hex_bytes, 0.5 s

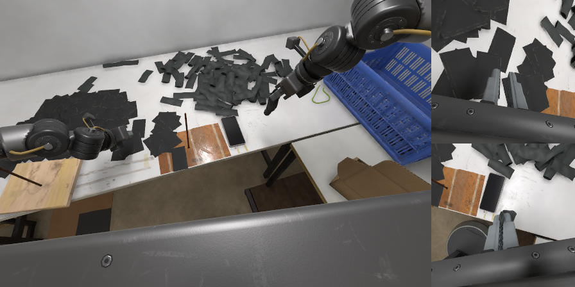R 191 399 416, -29 90 31, 73 0 68, 3. L -353 579 389, 5 75 66, 93 -27 25, 13. Base. Camera 665, 0 86 51, 100 0 0

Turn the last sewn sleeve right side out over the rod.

32BA8F6747D4826843F3686A652826B9B75758AE24800800800
